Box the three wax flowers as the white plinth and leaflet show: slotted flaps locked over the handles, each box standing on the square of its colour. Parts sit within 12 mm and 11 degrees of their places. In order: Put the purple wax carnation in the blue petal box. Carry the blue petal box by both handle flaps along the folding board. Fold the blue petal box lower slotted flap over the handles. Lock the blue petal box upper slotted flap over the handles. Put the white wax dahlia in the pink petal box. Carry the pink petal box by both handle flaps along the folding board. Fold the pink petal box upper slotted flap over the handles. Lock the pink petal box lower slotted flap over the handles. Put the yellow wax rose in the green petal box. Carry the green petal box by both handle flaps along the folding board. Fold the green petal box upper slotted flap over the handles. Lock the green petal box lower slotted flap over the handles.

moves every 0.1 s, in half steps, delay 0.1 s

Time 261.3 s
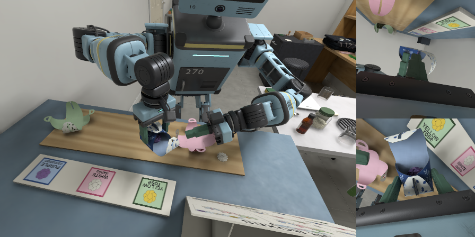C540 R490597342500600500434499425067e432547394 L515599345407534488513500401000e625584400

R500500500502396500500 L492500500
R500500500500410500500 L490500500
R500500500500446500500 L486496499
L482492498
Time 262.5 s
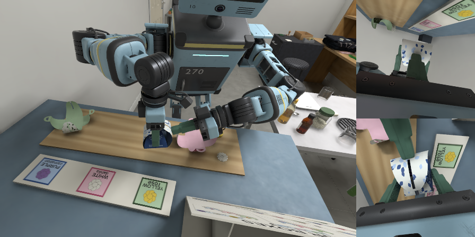C540 R490597342500600500512500401067e432549393 L502593343407534488513500401000e614580397

L484502498e484500498
L488504499e488500499
R500500500 Le492498498
hold
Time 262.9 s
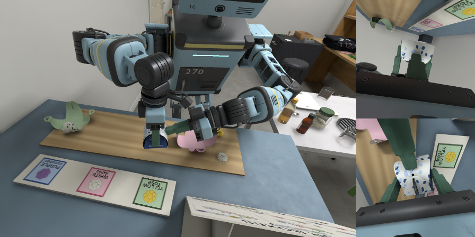C540 R490597342499600500512500401067e432549393 L499594343407534488513500401000e610580396

hold
hold
L534496502
R496500499 L570490507
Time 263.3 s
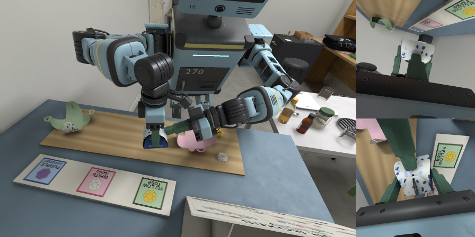C540 R490597342500600500512500401067e432549393 L499594343407534488513500401000e610580396

R472500497e482496514 L587488507
R440502493 L574490508
R410504488 L542494506
R392506486500504500500 L512498503502502500500
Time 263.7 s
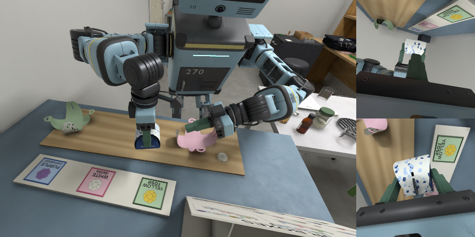C540 R481597341500600500512500401067e429549396 L515591345407534487513500401000e625580399

R386504484500508500500 Le500496500
R386504484500510500500
R386506484500514500500
R386506486500516500500
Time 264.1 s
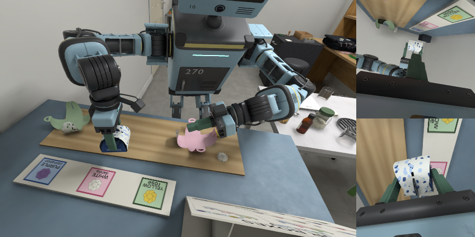C540 R457598337500600500506500400067e419552403 L516591345407534488512500401000e626580399

R386504486500516500500e481500520
R386504484500516502500
R386504484500516502500
R386506484500516502500
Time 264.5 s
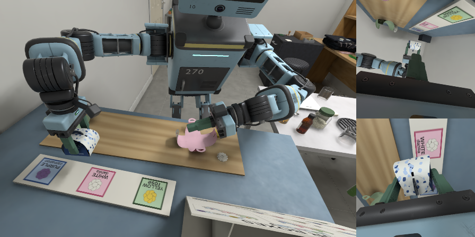C540 R432599333500600500494500400067e415553408 L516591345407534488512500401000e626580399

R386506484500514500500
R390510485500510500500
R404532487500508502500
R425554487
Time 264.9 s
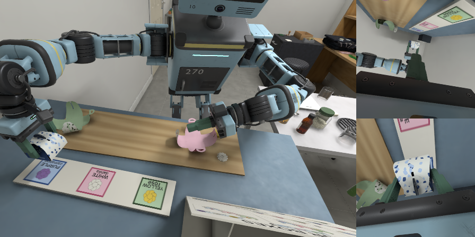C540 R408601330501600500485500401067e415554407 L516591345407534488512500401000e626580399

R457564491
R484558496
R498536500
R502512500
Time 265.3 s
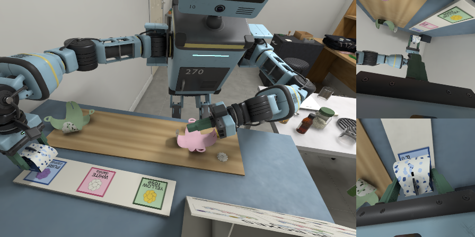C540 R400614329500600500483500401067e417559404 L516591345407534488512500401000e626580399

hold
hold
R499518498
R497534497500502500500
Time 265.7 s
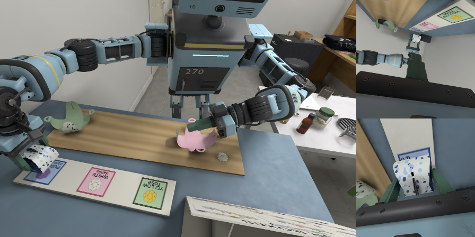C540 R400614329500600500483500401067e417560404 L516591345407534488512500401000e626580399

R499542498
R499540498
R500534498
R500522498
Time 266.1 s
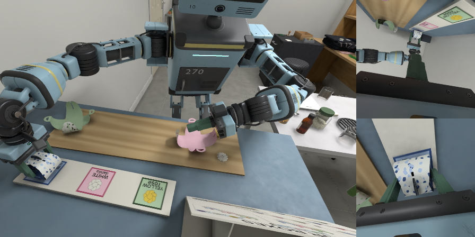C540 R400623328500600500483500402067e418564403 L516591345407534489512500401000e626580399

R500512500
R500506500500500500519
R500504500
hold
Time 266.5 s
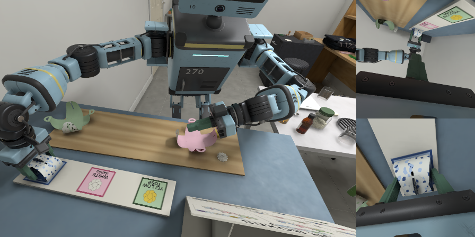C540 R400626328500600500483500402075e418565403 L516591345407534488512500401000e626580399

hold
hold
hold
R500466500 L529496507
R502432500500500500476 L562492515
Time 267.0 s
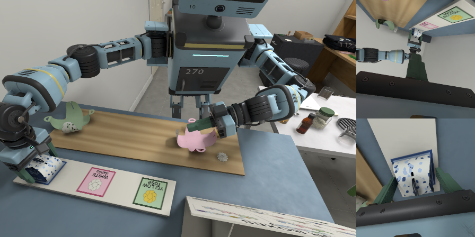C540 R400626328500600500483500402086e418565403 L516591345407534489512500401000e626580399

R518406502 L591486523e581498530
R540404506e493454513 L602484529e591498541
R574434510e485464521 L608484531e593498550
R602472513500498500500 L610484531e587500555
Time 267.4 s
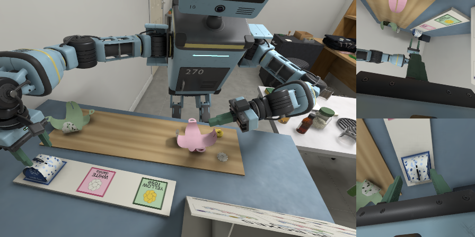C540 R406606329500600500483500402062e417558405 L535588351407534488513500401000e641580406

R618494515502496500500 L612484530e582502560
R622500516500494498500 L612484530e577502564
R624502516500494498500 L612484530e572496567
R624502516500494498500 L610484531
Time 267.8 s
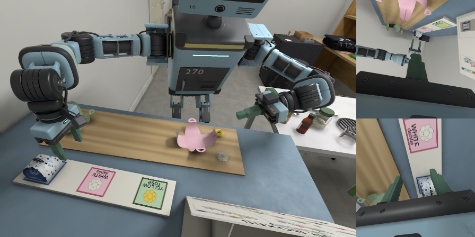C540 R431605332500600500486500401062e414555408 L559585358407534488513500401000e659580419

R624500514500492498500 L608484531
R622502514500490498500 L604484528
R622502514500490500500e533490467 L587488524e540488555
R622502514500490500500e537488466 L564490518
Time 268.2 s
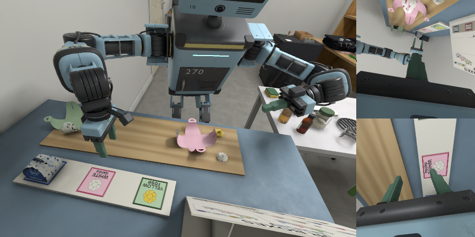C540 R457605336500600500492500400062e418555404 L582582365407534488513500401000e671579433

R622500514500490498500e545488462 L535494509
R622500516502490499500
R620502515500490500500
R620502513500488500500
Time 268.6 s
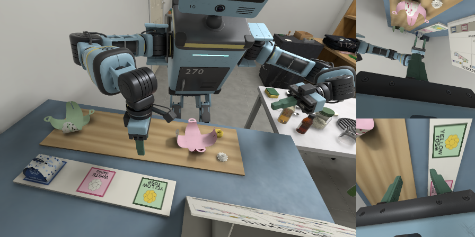C540 R484605340500600500499500400062e428552396 L588581367407534489512501401000e675577439

R622500514500490498500 L502500500498500500500
R622500514500490498500e576492459
R620500515500490500500e581490464 L500500500
R620500515500492500500e589494466
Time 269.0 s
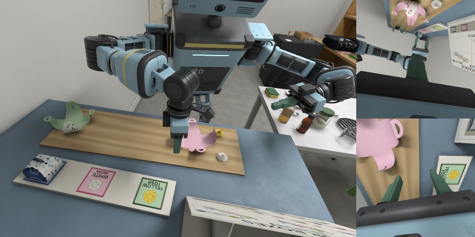C540 R510605343500600500507500400062e443551387 L588581367407534488512500401000e675577439

R622502514500494500500e594498470
R622502514499494498500e599498475
R622502514499494498500e599498483
R616512514
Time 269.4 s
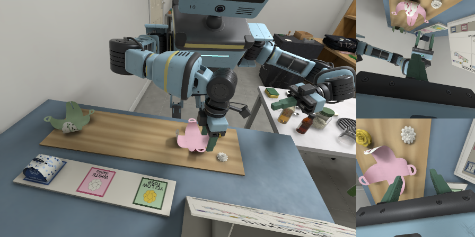C540 R536605347500600500512500401062e464550381 L588581367407534488512500401000e675577439

R596542513500498500500
R568570509
R534576502
R510564500
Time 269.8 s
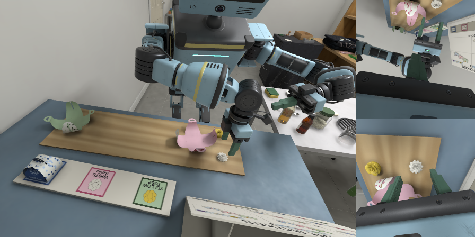C540 R554616350500600501514501401062e482554379 L588581367407534488512500401000e675577439

R500536500
hold
hold
R494506499
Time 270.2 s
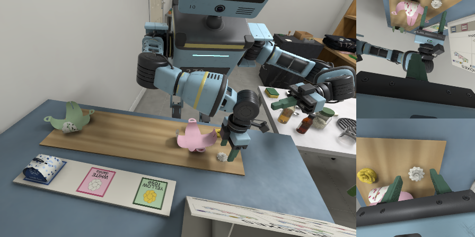C540 R555622350500600500514500401062e484559379 L588581367407534488512500401000e675577439

R488514499
R490522500
R496526499
R502524500
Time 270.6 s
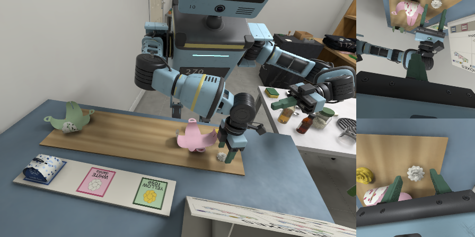C540 R553626350500600500513500401062e482560379 L588581367407534488512500401000e675577439

R502518500
hold
hold
R500500500498500500473
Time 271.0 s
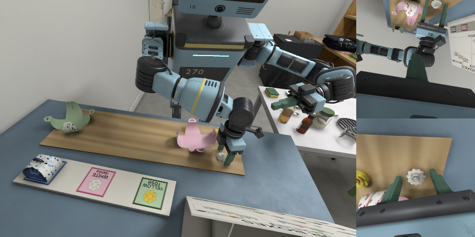C540 R553629350500600500513500401062e483563379 L588581367407534488512500401000e675577439

hold
hold
hold
hold
